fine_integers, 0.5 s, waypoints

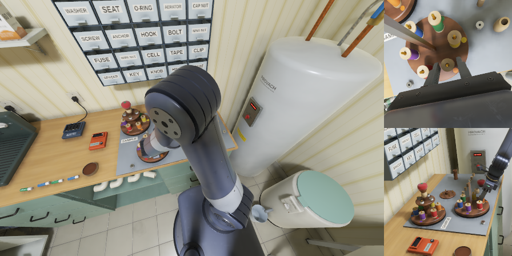R 399 254 72, 46 3 -89, 5 -100 0, 42. Base. Camera 22 146 700, 61 -13 -78, -20 -98 1
39870,25430,7156,-30381,-779,-7366,4216,0,0,0

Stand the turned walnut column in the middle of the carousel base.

44041,22024,12602,-30550,-1118,-6638,4216,-1,-2,0
